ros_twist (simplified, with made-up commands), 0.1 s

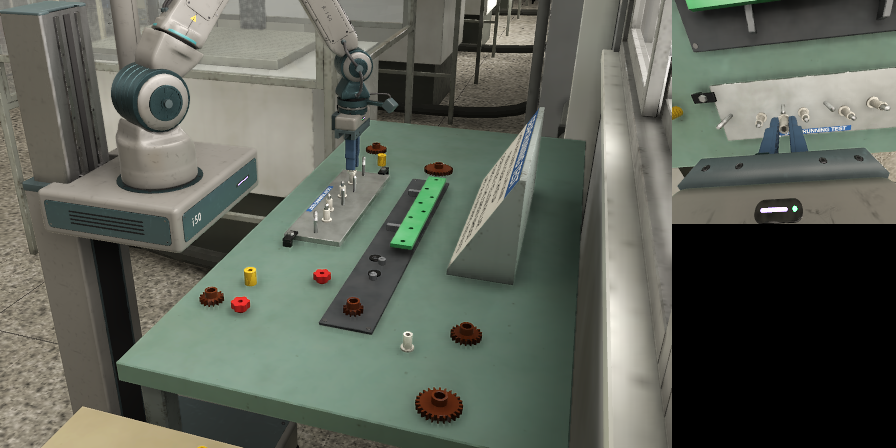R 354 320 82, 0 0 -100, -2 -100 0, 13. Base. Camera 783 -1083 632, -29 86 -43, 95 31 0

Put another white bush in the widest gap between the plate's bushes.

twist: {linear: {x: 0.031, y: 0.004, z: -0.013}, angular: {x: 0.00, y: 0.00, z: 0.00}}
gripper: {position: 0.000}
cmd_vel: {linear: {x: 0.000, y: 0.000}, angular: {z: 0.00}}
